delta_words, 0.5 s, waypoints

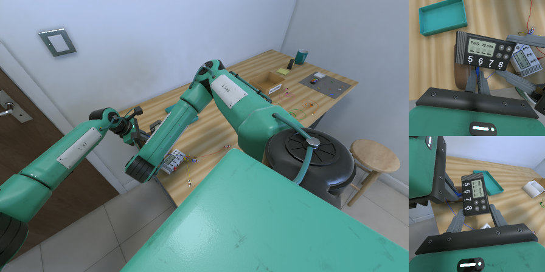R -188 552 450, 5 46 89, 84 -49 21, 60. L -254 562 486, 39 85 35, 35 21 -91, 7. Camera 641, 0 75 66, 100 0 0

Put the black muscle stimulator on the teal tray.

R right 0 tipaway 0 close 10 L right 6 up 3 away 1 close 7
